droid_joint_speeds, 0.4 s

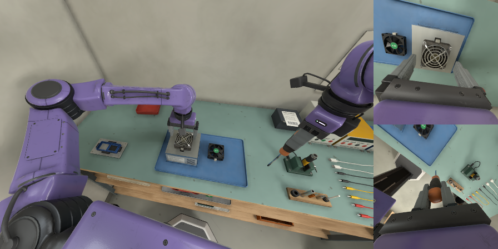R joints 112 58 100 115 -11 -141 -117, 403 -213 339, 0 1 -100, 82 -58 -1, 29. L joints 108 42 73 110 -49 -98 100, 460 133 161, 0 1 -100, -10 100 1, 94. Torso joints 736. Base. Head 16 50. Camera 125 20 648, 62 18 -77, 28 -96 0

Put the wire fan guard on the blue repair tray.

[0.09, 0.24, -0.10, -0.01, 0.07, -0.12, -0.01, 0.80, 0.00, -0.01, 0.00, -0.01, 0.00, 0.00, -0.01, 0.00, 0.000, 0.000, 0.000, 0.000, 0.00, 0.00]
